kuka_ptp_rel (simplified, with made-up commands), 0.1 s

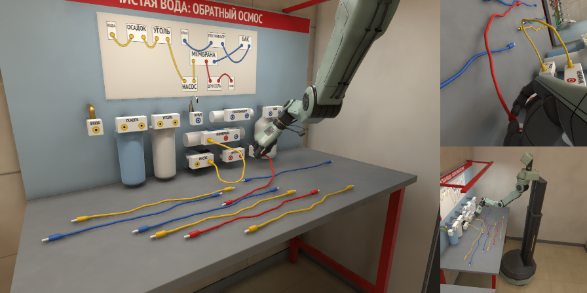R joints 50 36 51 40 -82 -141, 596 -419 55, 47 -30 -83, 29 94 -17, 1, tips 22 41 128, 27 69 131, 8 54 76, -13 51 68. Torso joints 724. Base. Camera -41 609 396, 64 -73 -24, -76 -65 -1

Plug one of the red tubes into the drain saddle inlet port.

PTP_REL {A1 0.05, A2 0.01, A3 0.09, A4 0.00, A5 -0.11, A6 0.02}
GRIP(0.0)
SET_thumb({thumb_x 0.0, thumb_y -3.1, thumb_z 1.0})
SET_index({index_x -0.8, index_y 3.0, index_z 1.5})
